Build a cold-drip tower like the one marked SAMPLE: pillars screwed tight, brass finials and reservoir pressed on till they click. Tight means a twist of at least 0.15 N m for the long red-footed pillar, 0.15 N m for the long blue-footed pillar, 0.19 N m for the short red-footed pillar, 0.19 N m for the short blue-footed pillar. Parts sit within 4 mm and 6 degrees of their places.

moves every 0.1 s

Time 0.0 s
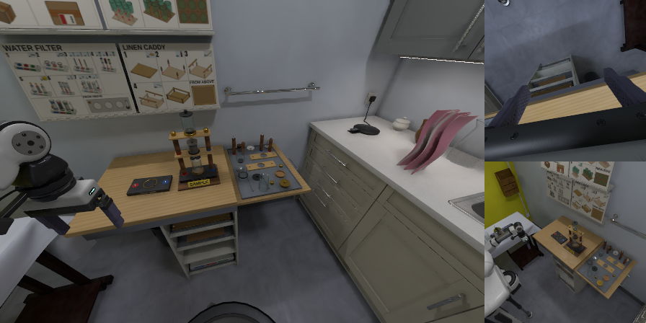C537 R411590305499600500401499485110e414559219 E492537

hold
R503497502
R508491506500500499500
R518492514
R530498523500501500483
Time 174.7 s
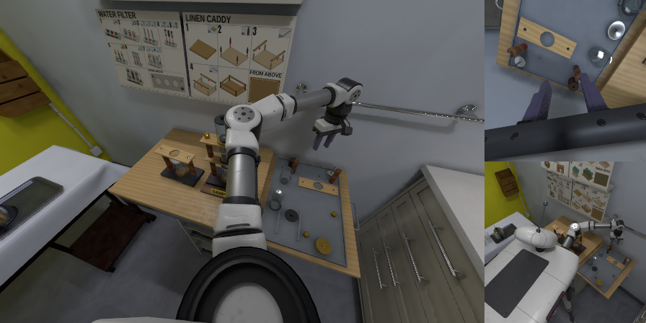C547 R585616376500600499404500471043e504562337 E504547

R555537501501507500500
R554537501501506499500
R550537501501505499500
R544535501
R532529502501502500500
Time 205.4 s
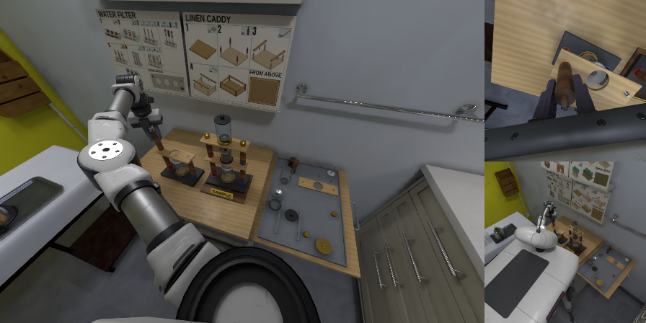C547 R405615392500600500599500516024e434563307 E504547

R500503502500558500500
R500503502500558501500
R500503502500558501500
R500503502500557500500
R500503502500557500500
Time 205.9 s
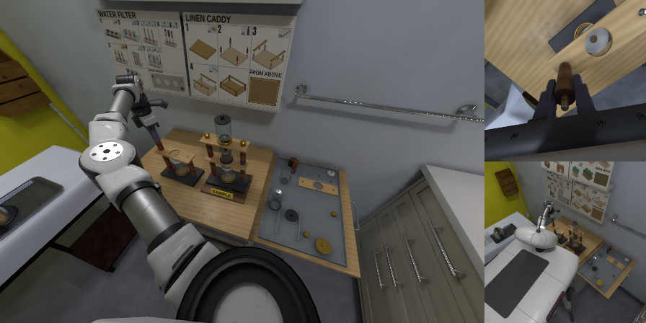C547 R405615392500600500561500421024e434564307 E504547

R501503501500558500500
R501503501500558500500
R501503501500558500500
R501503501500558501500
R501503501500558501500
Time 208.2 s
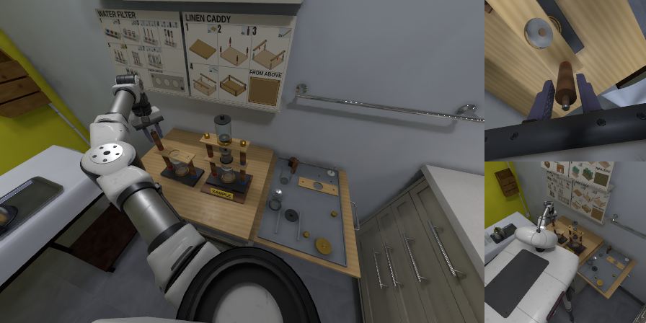C547 R405615392499600500435499424034e434565307 E504547

R500500500500443500500
R500500500501443500500
R500500500501443500500
R500500500500442499500
R500500500500442499500
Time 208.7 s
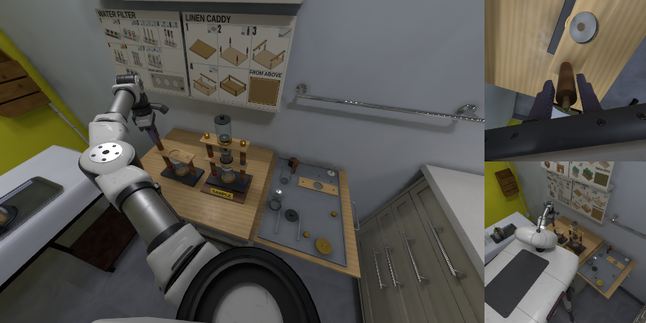C547 R405615392499600500537500407034e434564307 E504547

R500501500500443500500
R500500500500443500500
R500500500500443500500
R500500500500443500500
R500500500501443500500
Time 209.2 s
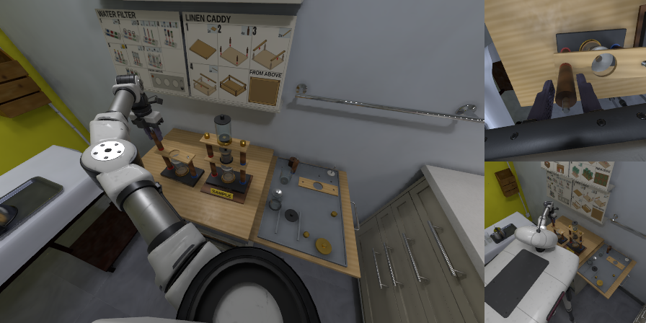C547 R405615392499600500599501488034e434564307 E504547

R500500500501442500500
R500500500500442500500
R500500500500443500500
R500500500500443500500
R500500500500443500500
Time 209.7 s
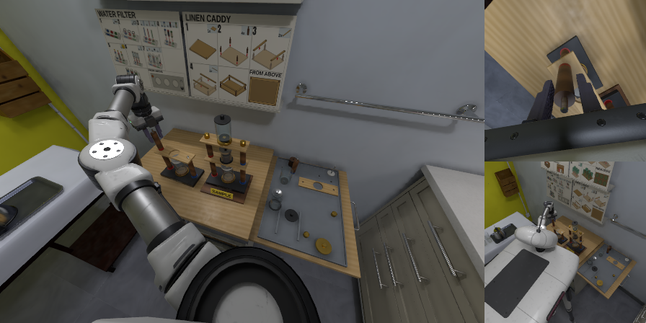C547 R405615392499600500557501582034e434563307 E504547

R500500500500443500500
R500500500501443500500
R500500500501443500500
R500500500500443499500
R500500500500442499500
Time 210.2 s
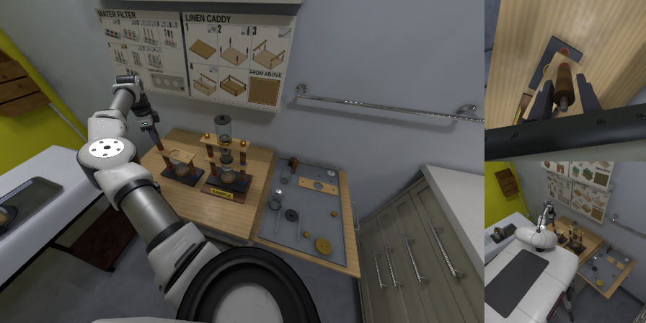C547 R405615392499600500465499594034e435562307 E504547

R501500500500442500500
R500500500500443500500
R500500500500447500495
R500500500500467500500
R500500500500488500500
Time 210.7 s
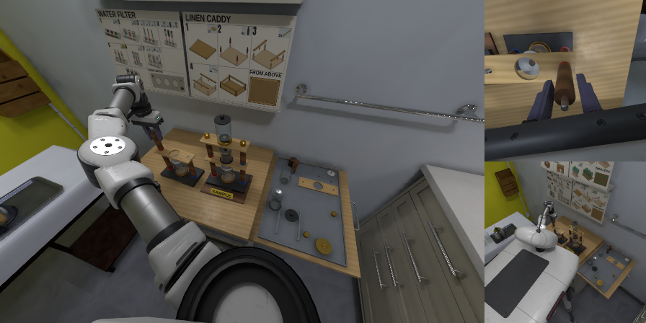C547 R405615392499600500401499517034e435561307 E504547

hold
R500500500500500500495
hold
R500500500500500500495
hold
R500500500500504500500
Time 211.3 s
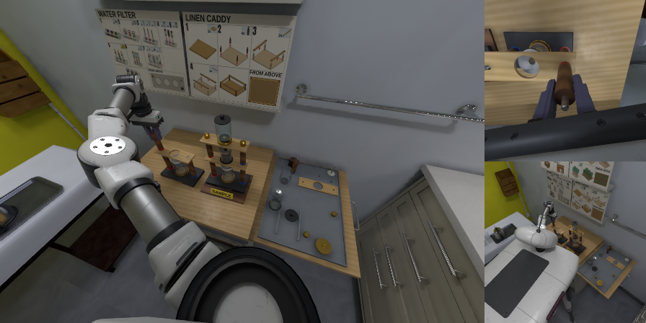C547 R405615392499600500401499515024e435561307 E504547

R500502500500524500500
R500503500500546500500
R500503500500556500500
R500503500500557500500
R499503500500557500500
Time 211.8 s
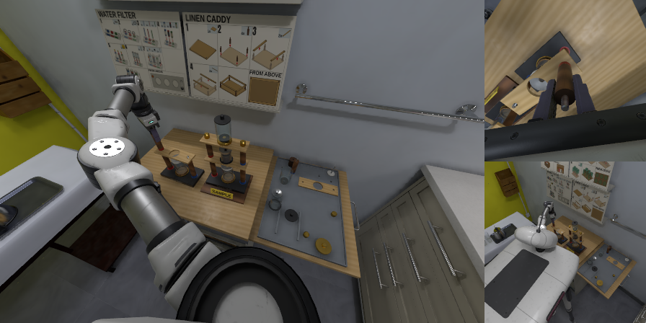C547 R405615392500600500440500580024e434562307 E504547

R499503501500558501500
R499503501500558501500
R499503501500558501500
R499503501500558501500
R499503501500558501500
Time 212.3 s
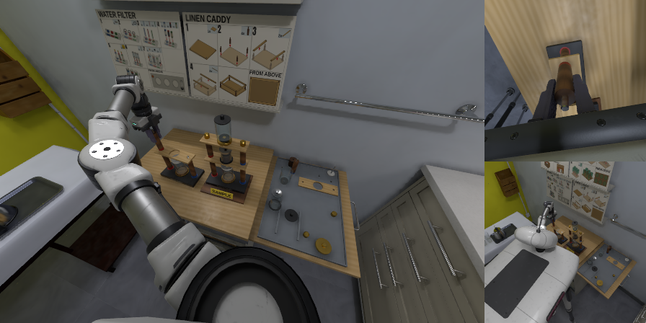C547 R405615392499600500542500591024e434563307 E504547

R499503502500558500500
R499503502500558500500
R499503502500558500500
R499503502500557500500
R500503502500557501500
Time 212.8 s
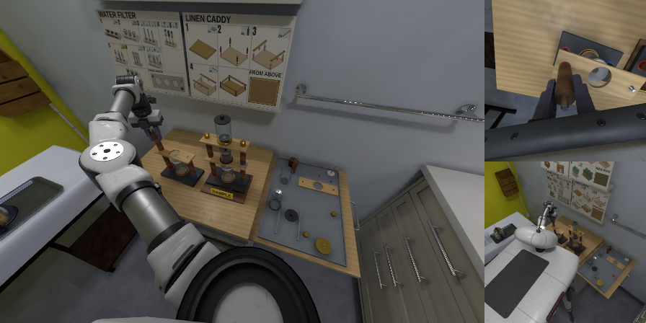C547 R405615392500600500600500506024e434564307 E504547

R500503502500558501500
R500503502500558500500
R500503502500558500500
R500503502500558500500
R501503502500558500500
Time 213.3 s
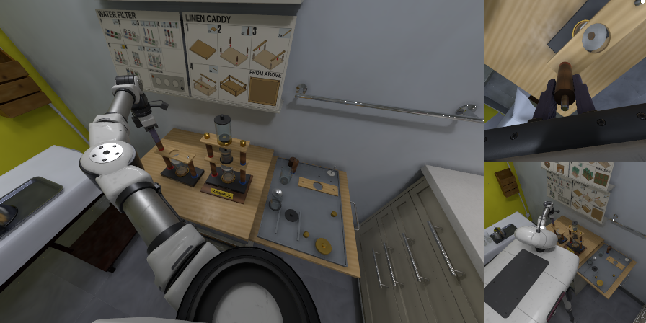C547 R405616392500600500561500421024e434565307 E504547

R501503502500558501500
R501503502500558501500
R501503502500558500500
R501503501500558500500
R501503501500558500500
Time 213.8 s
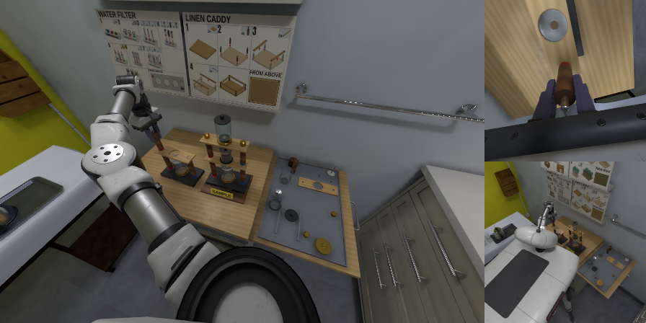C547 R405616392499600500450499413025e434565307 E504547

R500503501500555500500
R500503501500535500500
hold
R501502501500503500500
hold
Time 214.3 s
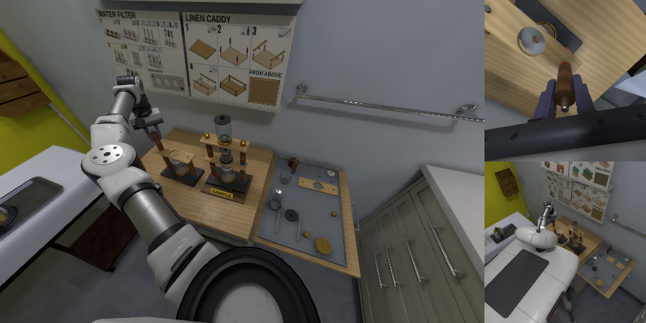C547 R405616392499600500414499450024e434566307 E504547

R500502501500501500515
hold
hold
hold
hold
hold
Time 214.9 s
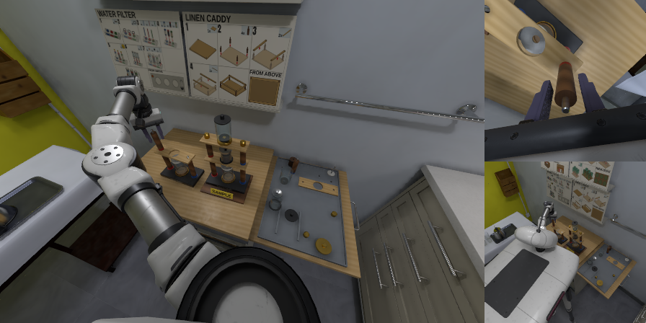C547 R405616392499600500413499450039e434566307 E504547

R500498499
R500490500
R500480500
R501471500501500499500
R502468499
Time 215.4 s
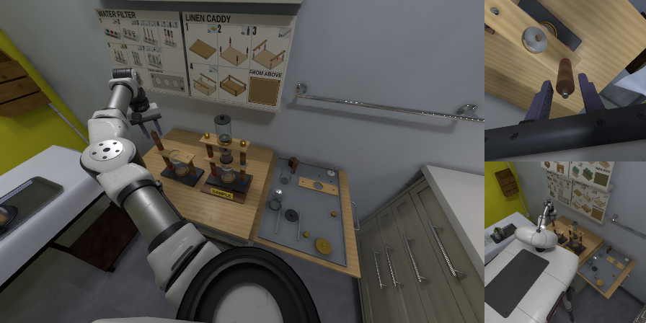C547 R405609392500600501413500450039e435562308 E504547

R508473494500500500500
R517480488
R530483478
R541485470500501499503
R548486465499502499500e480484459
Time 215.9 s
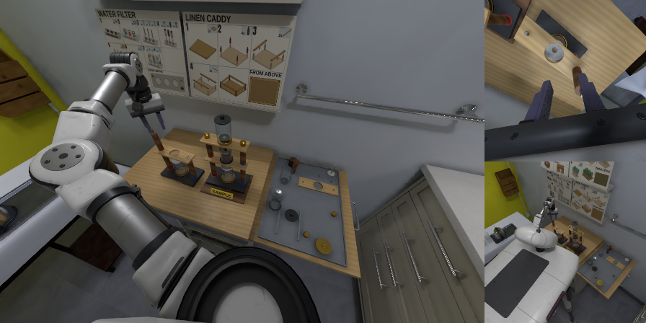C547 R417597384499600501413500451039e427555295 E504547

R553488464499502499504
R556490464499502499500
R556492464499503499500
R557493466499503499500
R559494468499503499500
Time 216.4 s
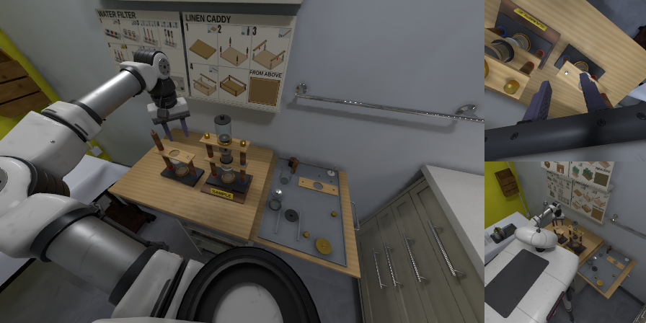C547 R443592366499600501411499455043e422548279 E504547

R561496472499503499500
R563498476499504499500e505489502
R565500483500504499500
R566502489500504499500e511499525
R567504497499504499500e515508539
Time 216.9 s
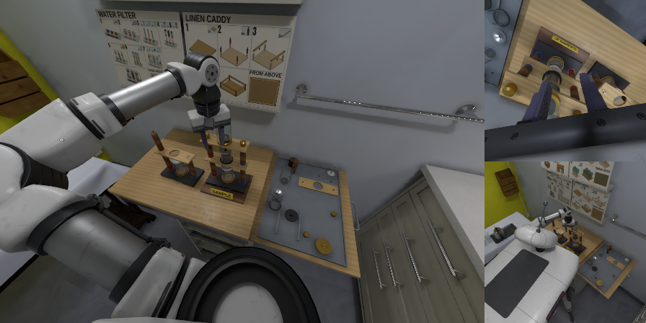C547 R480591353499600501408499461043e425543282 E504547

R567506504499504499500e522505545
R566507509499504499500
R564509513500503499500
R562512519500503500500
R560515523500504500500
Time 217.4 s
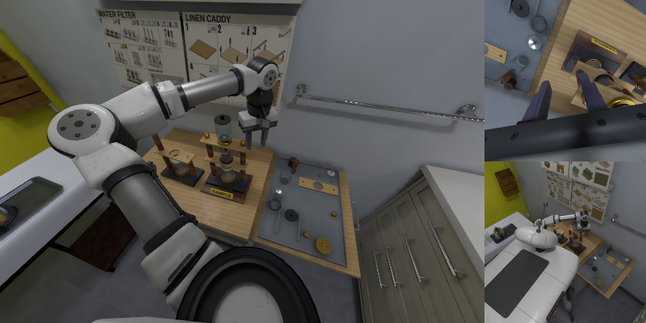C547 R516595359499600500405499467043e442544307 E504547

R558520527500504499500
R554524530501503499500
R548529534501503499500
R543535537501503499500
R536541539501503500500
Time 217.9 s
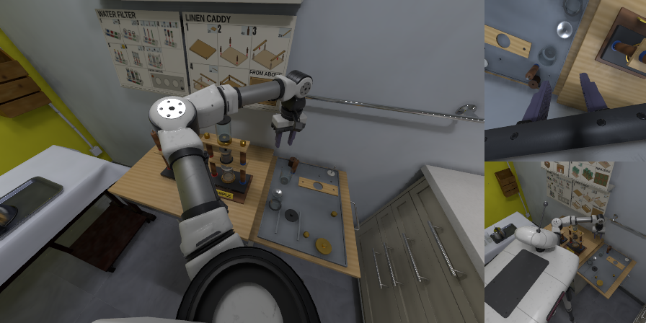C547 R544610375500600499404500474043e467552328 E504547

R530544539501503500500
R523546536
R516546531501501500500
R509538522
R504528512
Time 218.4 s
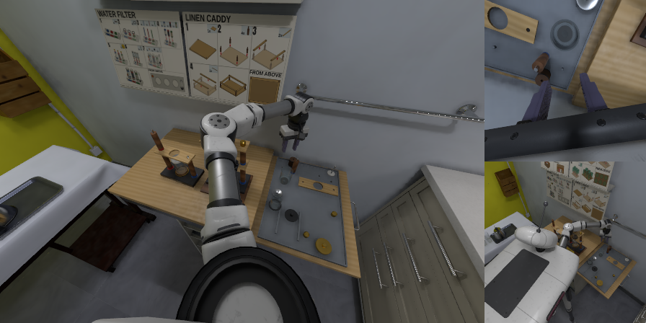C547 R556633391499600499403499477043e485567336 E504547

R500516506
hold
hold
hold
hold
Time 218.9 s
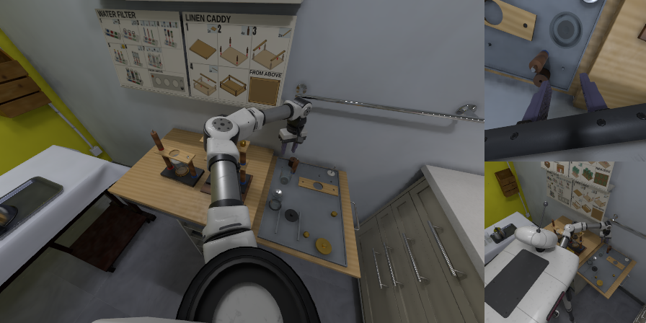C547 R556637393500600500403500477043e486569337 E504547

B500495500
B500486500
B500476500
B500471500
B500472501
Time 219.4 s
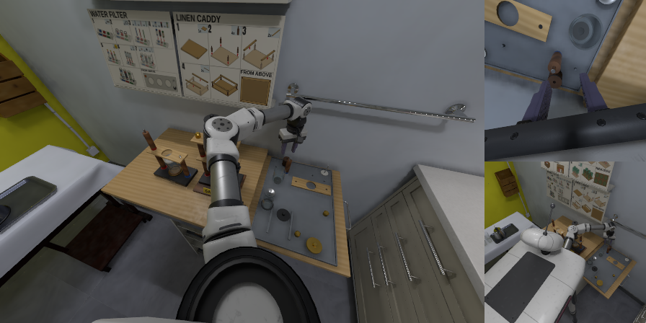C547 R556637393500600500403500477043e484569337 E504547

B500478501
B500487500
hold
hold
hold
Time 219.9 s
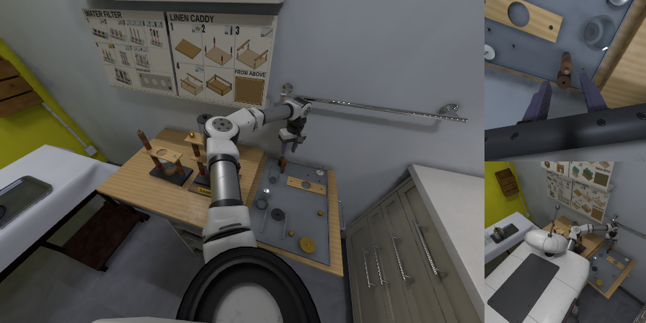C547 R556637393500600500403500477043e486569337 E504547

hold
hold
hold
hold
R499508500
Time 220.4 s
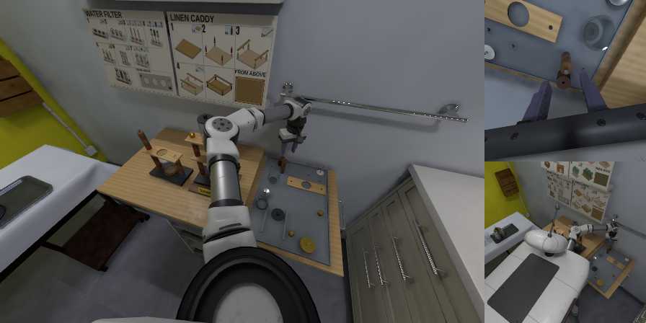C547 R556637393500600500403500477043e486569337 E504547

R498517499
R498529499
R499536500
R500536500
R500531500
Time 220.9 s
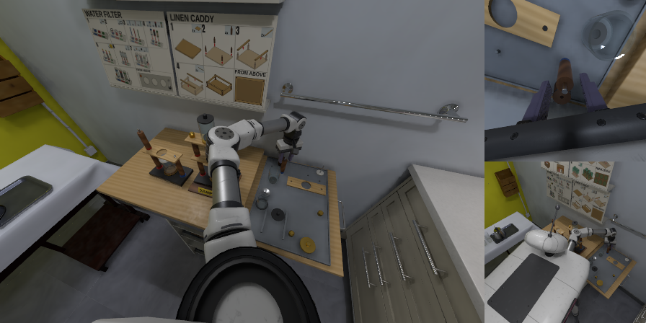C547 R555652393500600500403500477043e486577337 E504547

R500524500
R500517500500500500496
R500509500
hold
R500499500500500499496
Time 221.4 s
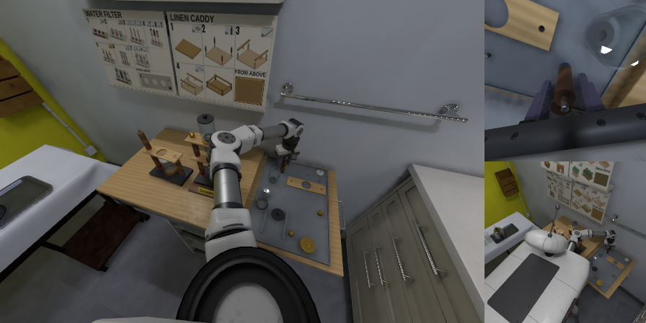C547 R555660393500600500403500477035e487581337 E504547

hold
R500500500500500500496
hold
R500500500500500500496
hold
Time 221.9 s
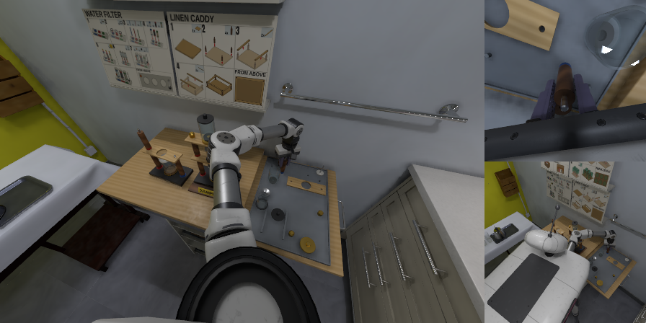C547 R555659393500600500403500477027e487581337 E504547

R500500500500500500496
hold
R500500500500500500496
hold
R500500500500500500496
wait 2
R500490500
R500478499
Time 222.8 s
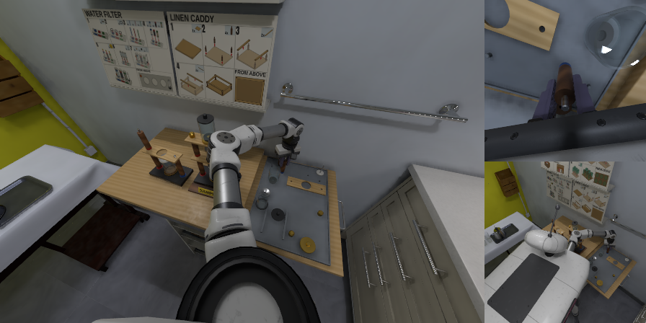C547 R555658393500600500403500477024e487580337 E504547

R497462497500497500500
R492451494500493500500
R483446487500486500500
R474447479500479500500
R466452472499473500500
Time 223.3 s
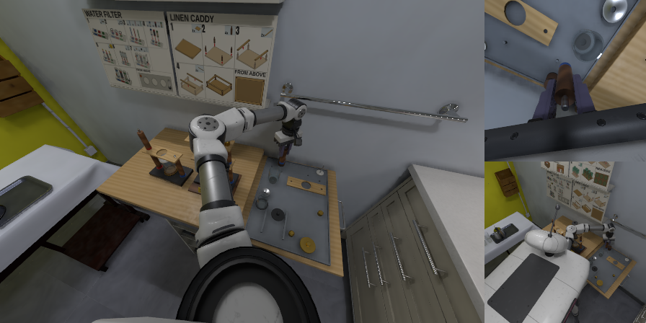C547 R548633387500600501410501457024e475565334 E504547

R461458467498468500500
R459463464499463500500
R458466462499459501500
R459468460498455501500e457481466
R460469461498452500500e458488464
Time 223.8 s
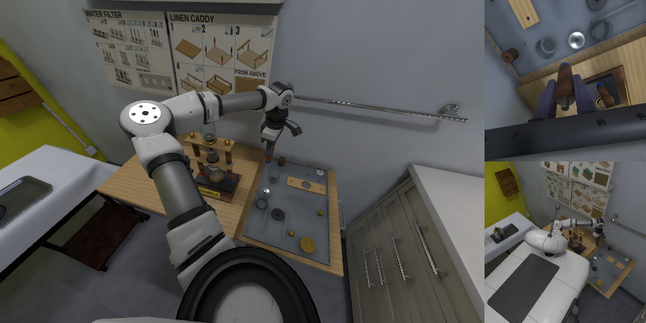C547 R527612368500600501459501409024e451550318 E504547

R460471465499451500500e461494464
R460473469499451500500e465495463
R459476475499450500500e468500465
R457479480499450500500e473495463
R455484487499451500500e477492462
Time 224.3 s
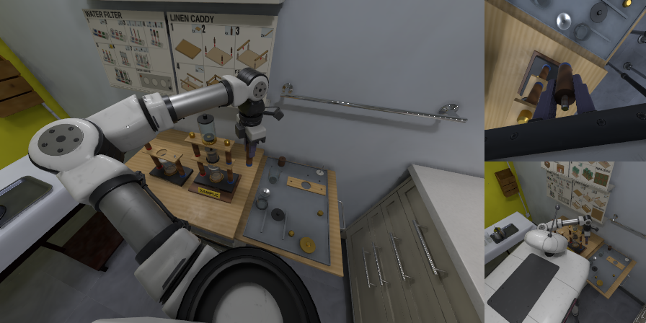C547 R504598352500600501549500413024e432547297 E504547

R455487492499451500500e479499466
R455489497499451500500e483499469
R454492500499451500500e488492469
R455493503499451501500e490496474
R455495506500451501500e491503481
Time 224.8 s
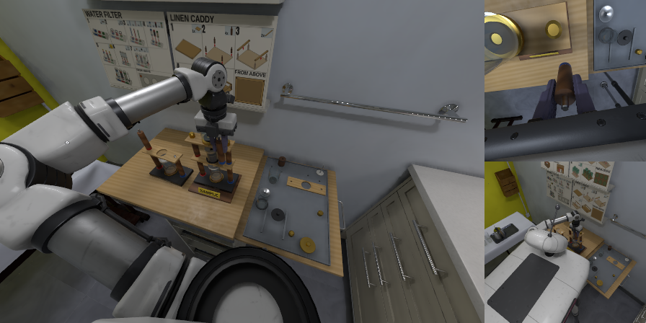C547 R480593351501600500599499487024e424544281 E504547

R456497509500451501500e494499483
R456498511500451500500
R456498513500452500500e498499491
R456498515500452501500e497506497
R456500519499451501500e500502502
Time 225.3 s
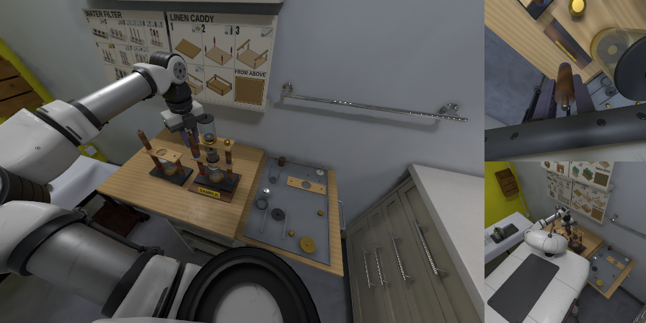C547 R455591357501600500570499571024e421545274 E504547

R455502522499451501500
R455504529500452501500
R456507535501453501500
R462515537500461501500
R471523534500471501500
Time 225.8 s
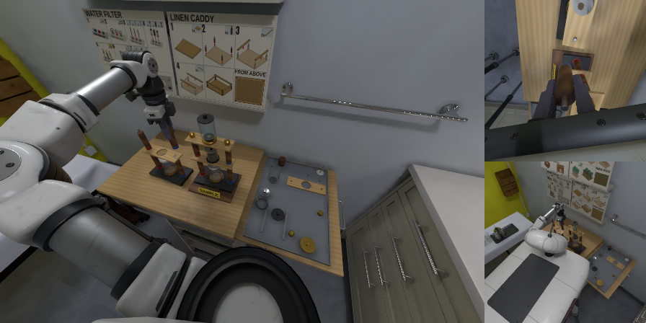C547 R432595373501600499491501600024e425545284 E504547

R484526523501484501500
R493523511
R499513504
R500505501
hold
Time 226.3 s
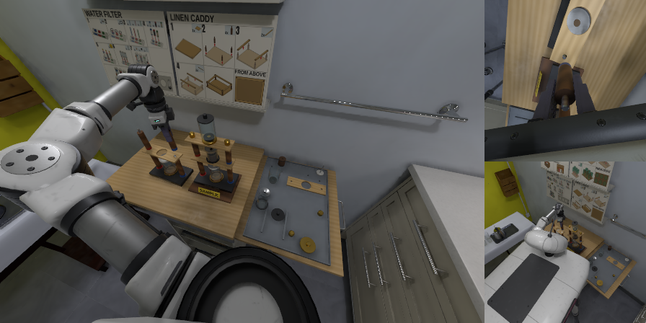C547 R427604380500600500477500597024e426550289 E504547

hold
R496507499
R492514498500500501500
R493518499
R497518499
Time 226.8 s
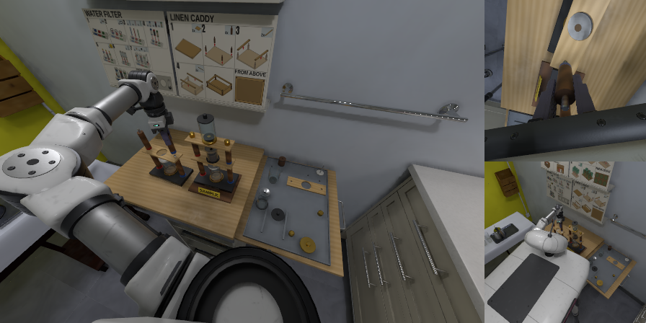C547 R425608379499600500477500597024e425552289 E504547

R499516499
R500513500
R500507500
hold
R500503500500500500500
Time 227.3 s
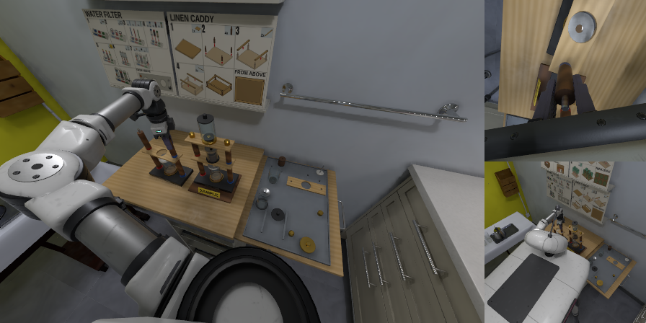C547 R424614379499600500477499597024e424554289 E504547

hold
R500503500500504500505
R499503500500524500500
R500503500500545500500
R500503500500556500500
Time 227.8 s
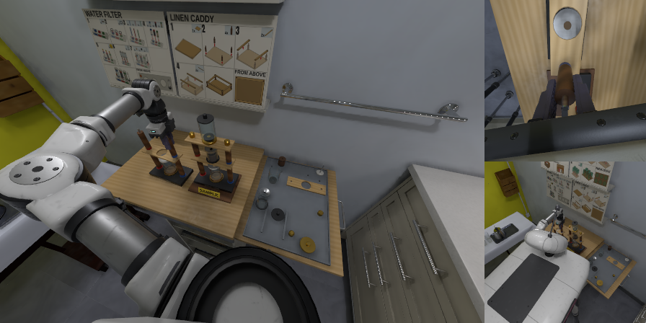C547 R425614379499600501522500598024e424555289 E504547

R500503500500558500500
R500503500500558500500
R500503501500558500500
R500503501500558500500
R500503500500558500500
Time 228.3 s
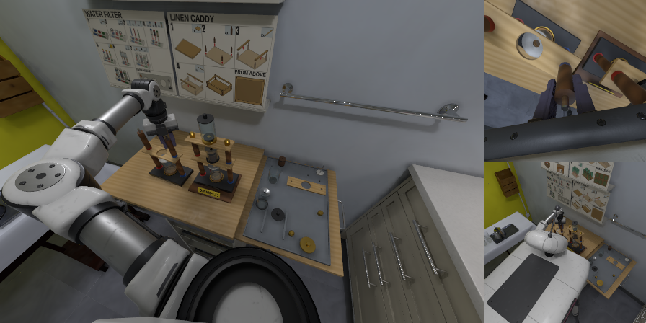C547 R425614379499600501596500527024e423559289 E504547

R500503500500558500500
R500503500500558500500
R501503500500558500500
R501503500500558500500
R501503500500558500500
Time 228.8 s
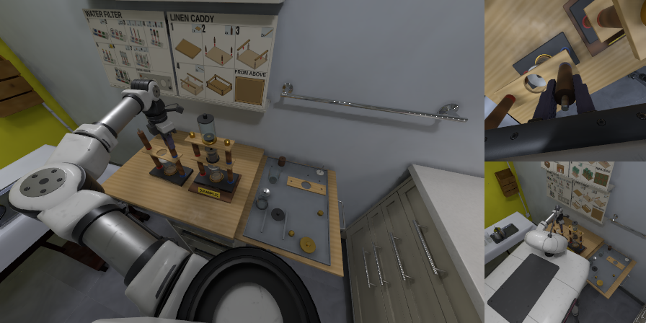C547 R425614379500600501577501436024e422562289 E504547

R501503500500559500500
R501503500500559500500
R501503500499558500500
R501503500499558500500
R500503499500558500500
